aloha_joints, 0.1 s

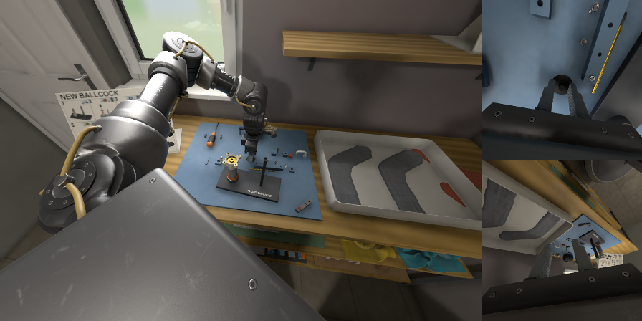R joints 117 50 -104 100 -61 35 69, 541 -244 1098, 6 55 -83, -99 11 0, 38. L joints 103 40 -126 102 -61 4 -91, 514 334 849, 0 0 -100, -87 -50 0, 24. Torso joints 707. Base. Head 41 50. Camera 109 50 1399, 49 42 -76, 65 -76 0
[1.799, 0.703, -2.201, 1.776, -1.069, 0.074, -1.580, 0.22, 2.043, 0.874, -1.812, 1.751, -1.068, 0.608, 1.205, 0.34, 0.707, 0.000, 0.000, 0.000, 0.709, 0.865]

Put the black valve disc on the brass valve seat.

[1.798, 0.701, -2.201, 1.774, -1.069, 0.075, -1.581, 0.18, 2.043, 0.873, -1.813, 1.750, -1.068, 0.609, 1.204, 0.34, 0.707, 0.000, 0.000, 0.000, 0.707, 0.865]
